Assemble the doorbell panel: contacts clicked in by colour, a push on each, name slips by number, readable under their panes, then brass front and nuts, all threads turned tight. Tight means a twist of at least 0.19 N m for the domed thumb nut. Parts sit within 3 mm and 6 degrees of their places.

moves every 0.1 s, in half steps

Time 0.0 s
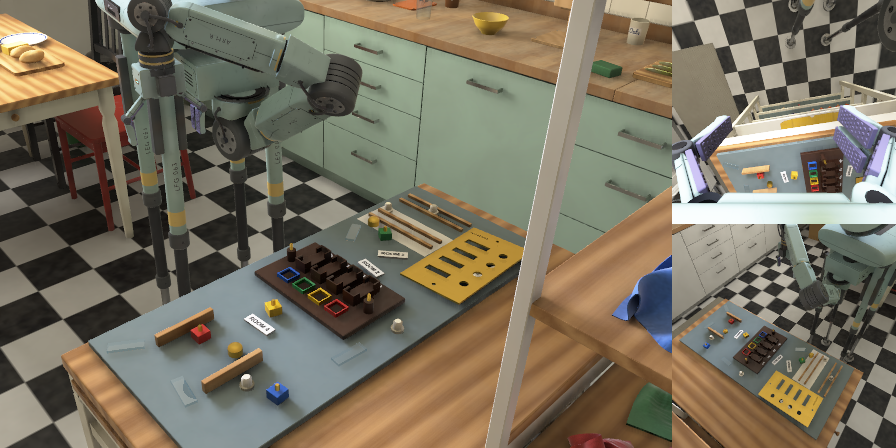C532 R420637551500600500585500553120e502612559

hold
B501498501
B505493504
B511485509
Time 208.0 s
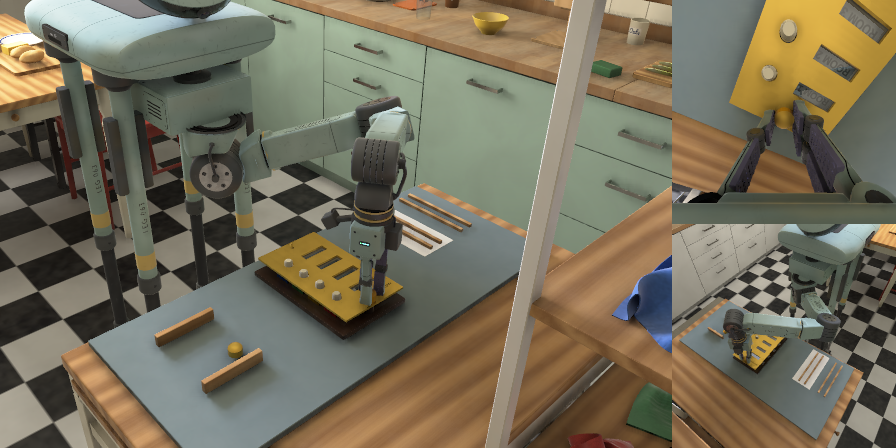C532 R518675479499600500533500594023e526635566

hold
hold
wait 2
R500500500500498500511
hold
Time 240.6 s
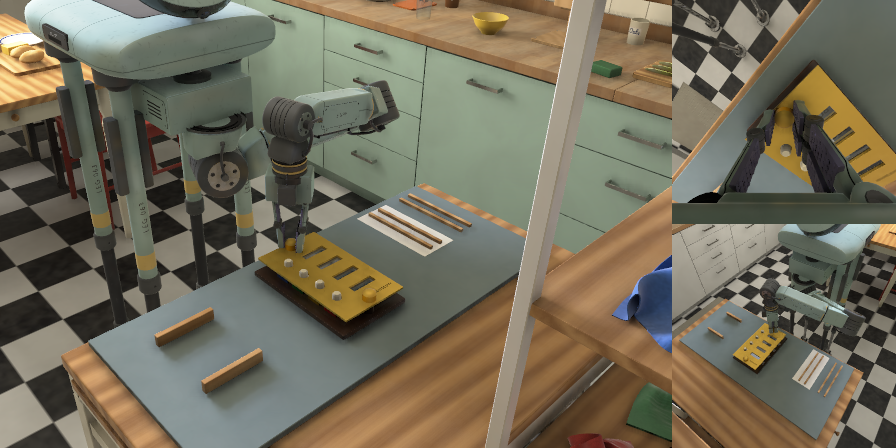C532 R482674518499600500600501492023e523637594

hold
R502500500500500500510
R502500500500500500508
hold
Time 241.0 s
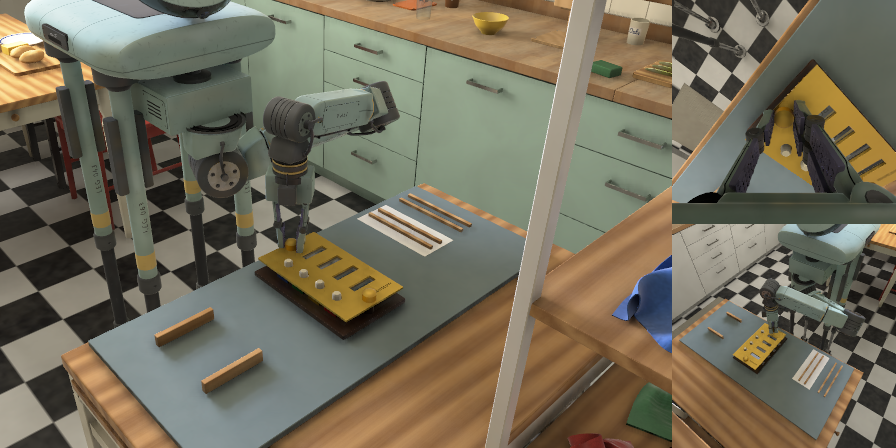C532 R482674518499600500600501491027e524638594

hold
R500500500500474498500
R500500500500428498500e475450526
R500498500500394500500
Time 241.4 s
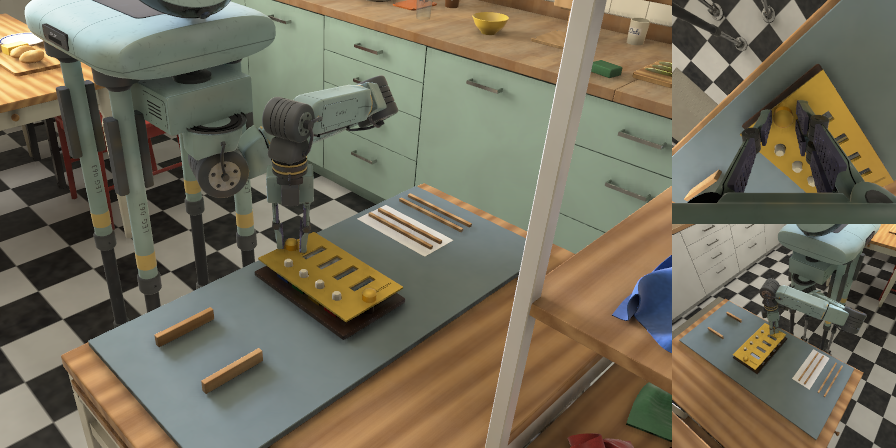C532 R482675518500600500599500515031e521633597

R498498500500384500500
R500500500498386500500e476466520
R500500502498386500500e493496508
R502500500498382500500e500504502
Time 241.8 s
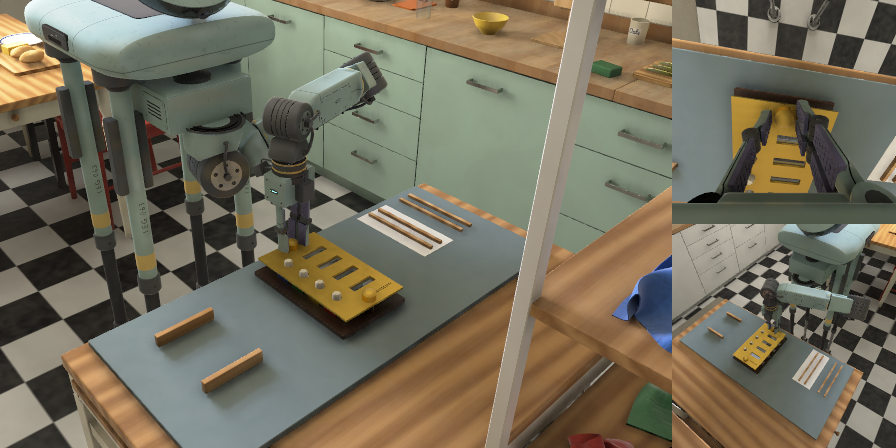C532 R482674518500600500554501584031e516624601

R500500500500384500500e500500500
R500500500500384500500e502502500
R500500500500384500500e502504500
R500500500500384500500e502502498
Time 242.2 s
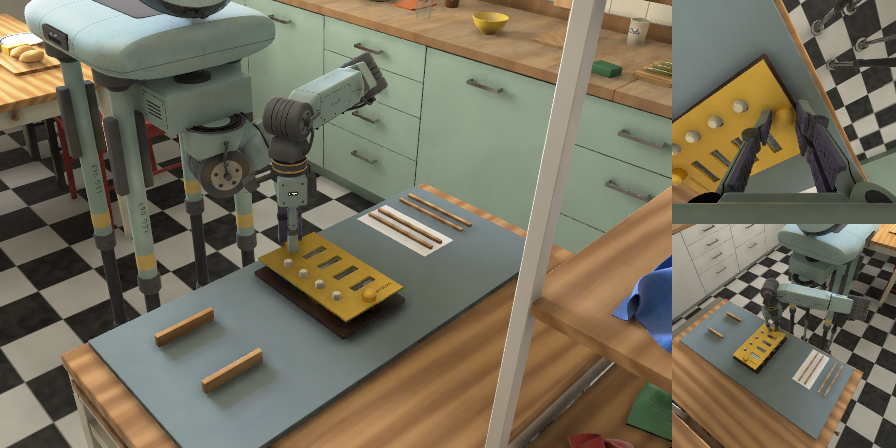C532 R482674518500600500471500596031e516624601

R500500500500384500500e498498500
R500500500500384498500e498496502
R500500500500384498500e506506499
R500500500500382500500e505506497
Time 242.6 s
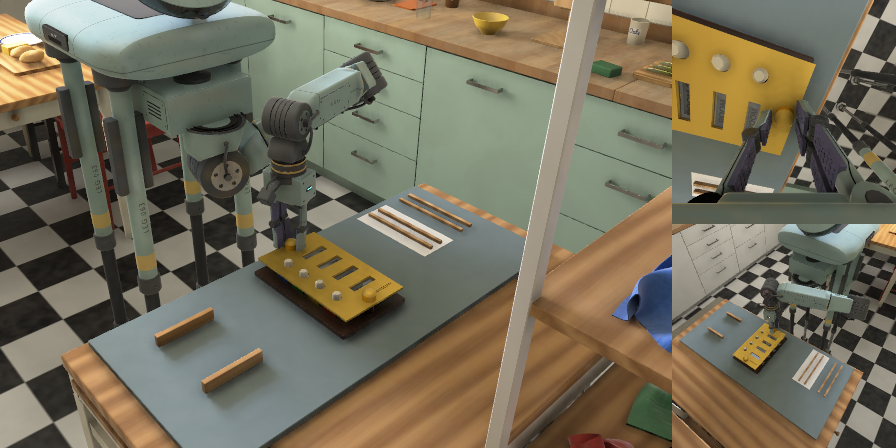C532 R482674518501600500409501541031e516624601

R500500500498382500500e502502498
R500500500500384500500e500500500
R500500500500384500500e502502498
R500500500500384500500e501502496
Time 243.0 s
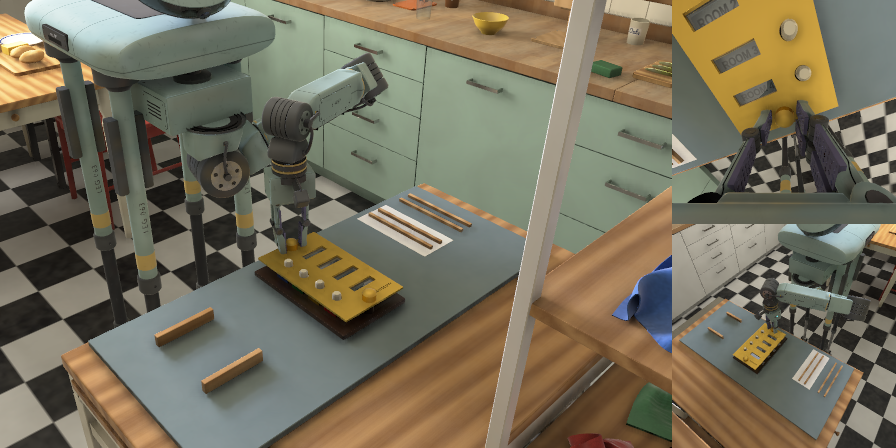C532 R482674518500600500410500457031e516625600

R500500500500384498500e502500498
R500500500500384498500e502500498
R500500500500386500500e500498498
R500500500500410500469e505506497
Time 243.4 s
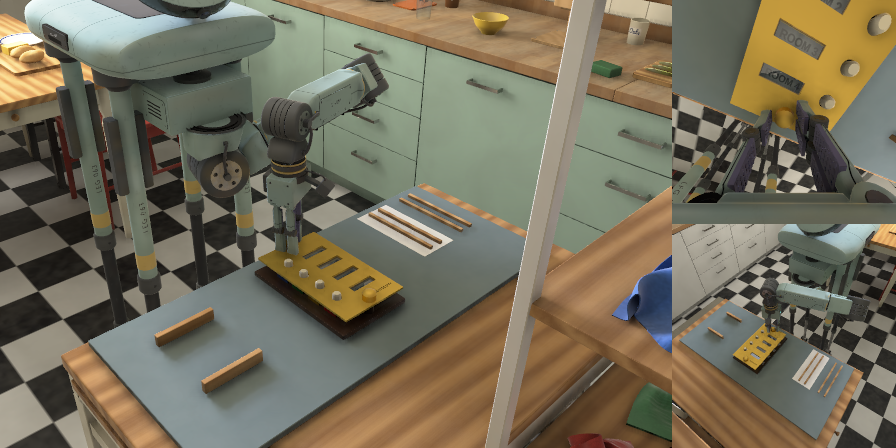C532 R482674518500600500473501404031e517625600

R500500500500452500500
hold
hold
hold
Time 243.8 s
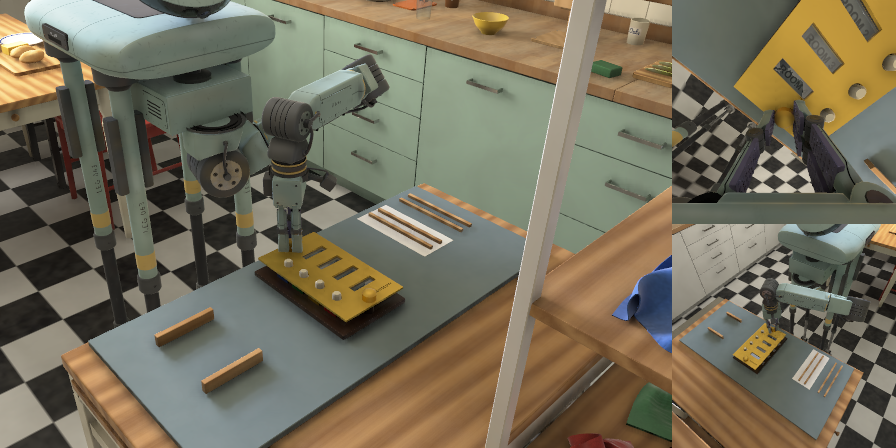C532 R482674518500600501494501400023e517625600

hold
hold
hold
R500500500500546500500e521536485
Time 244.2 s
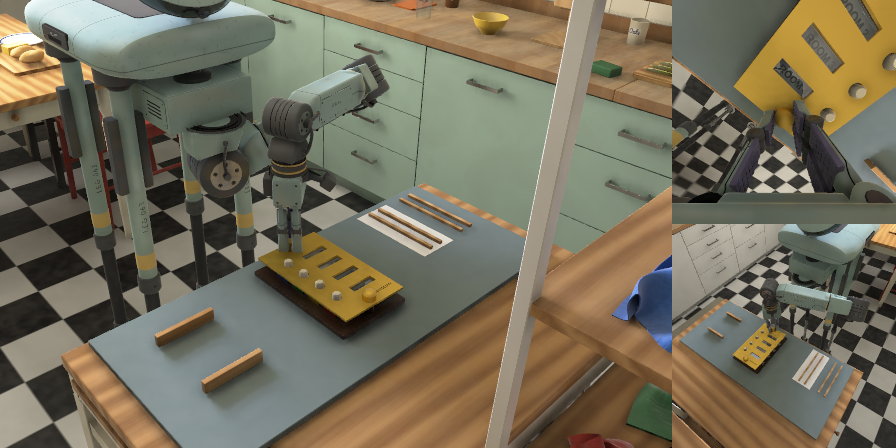C532 R482674518500600501490501401023e517625600

R500500500500592500500
R500500500500610500500e524544478
R500500500500610500500e503508497
R500500500500612500500e498500502
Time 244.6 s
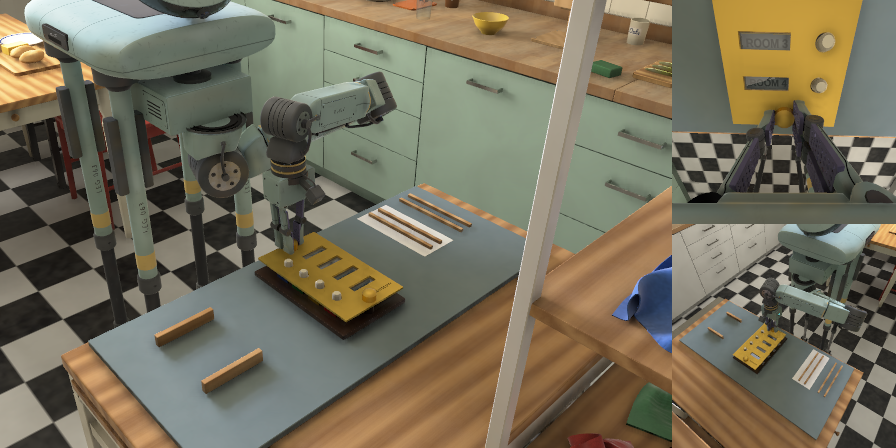C532 R482674518501600500421501439023e522633596

R500500500500612502500e502508500
R500500500500612502500e500502500
R500500500500612500500e500502502
R500500500500610500500e498498502
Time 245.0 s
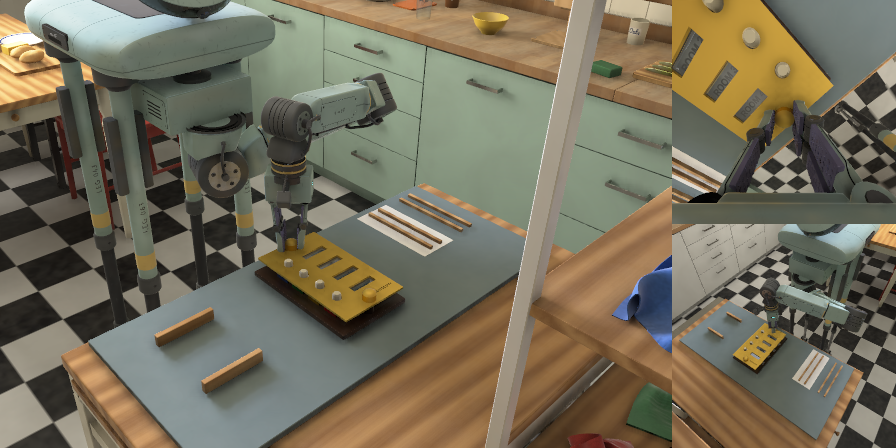C532 R482674518501600499401501517023e522634596

R500500500500610500500e500502500
R500500502500610500500e497498503
R500500502502614500500e500500498
R500500502502614500500e503506497
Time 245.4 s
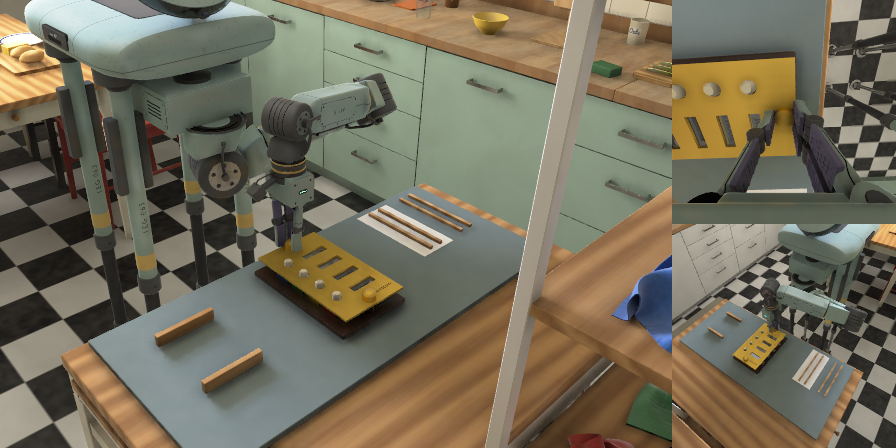C532 R482674518500600499445501584023e522634596

R500500502502610502500e502504500
R500500502502612502500e497494503
R500500502502608500500e498496502
R500500502502578500500e497490503
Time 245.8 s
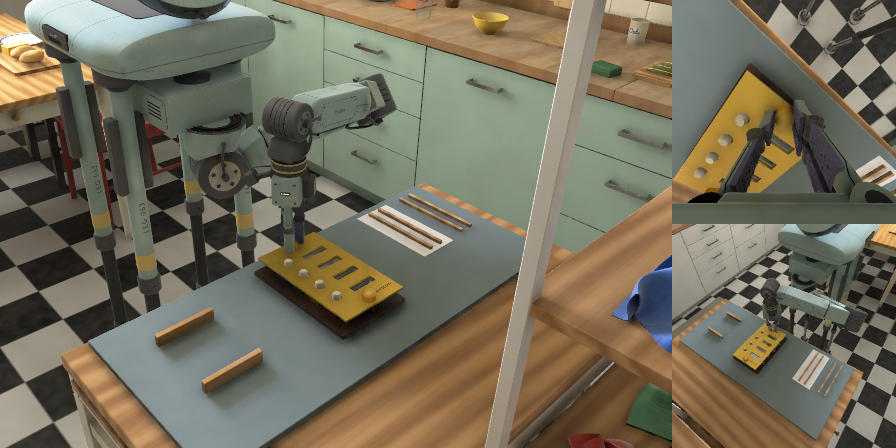C532 R482674518500600499520501598023e522634597

R502500502502542500500
R502500502502526500500
R502500502502524500500
R502500502500524500500e503508495
